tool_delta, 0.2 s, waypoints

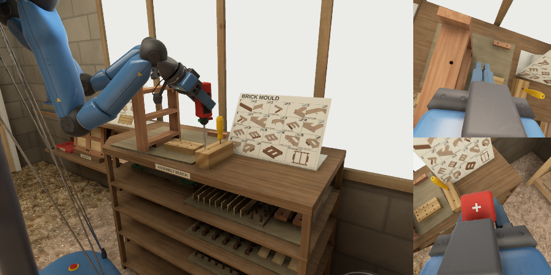R -7 150 840, 61 70 37, 51 0 -86, 46. L -174 136 1319, 29 79 53, 88 0 -48, 6. Base. Camera 455, -1 30 95, 100 3 0

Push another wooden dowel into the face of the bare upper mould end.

R500500499500500500490 L536443466479504528494 B500500500
